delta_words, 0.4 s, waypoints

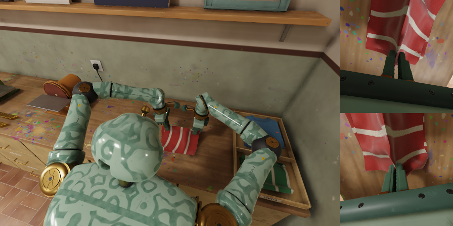R 126 649 547, -10 99 3, 21 -1 98, 3. L -20 646 578, 24 97 -5, -21 0 -98, 8. Base. Camera 738, -1 68 73, 100 1 0

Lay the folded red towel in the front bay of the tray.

R right 2 up 72 away 1 tipnear 2 ccw 3 tipright 1 close 2 L right 1 up 71 near 1 tipnear 2 ccw 2 tipright 1 close 2 B500500500
